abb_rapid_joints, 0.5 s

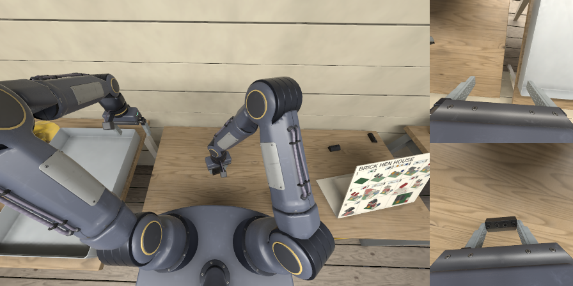R joints -32 60 -6 109 -32 24 40, 378 -5 88, 0 0 -100, -33 94 0, 62. L joints 1 18 -14 98 -17 60 -6, 437 345 307, 0 0 -100, 0 100 0, 110. Torso joints 574. Base. Camera 43 3 835, 55 1 -83, 2 -100 0
T_ROB_R: MoveAbsJ [-31.8,60.1,-6.0,108.9,-32.1,24.1,39.8], vmax, fine, tool0;
T_ROB_R: g_MoveTo 62.3;
T_ROB_L: MoveAbsJ [1.0,18.3,-14.4,98.0,-17.3,60.3,-6.5], vmax, fine, tool0;
T_ROB_L: g_MoveTo 110.0;
Set_torso [574.5];
Set_base [0.0,0.0,0.0];

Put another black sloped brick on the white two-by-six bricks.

T_ROB_R: MoveAbsJ [-32.6,53.5,3.9,110.2,-36.3,34.1,23.0], vmax, fine, tool0;
T_ROB_R: g_MoveTo 52.5;
T_ROB_L: MoveAbsJ [1.0,18.4,-14.4,98.0,-17.3,60.2,-6.4], vmax, fine, tool0;
Set_base [0.2,-0.2,0.0];
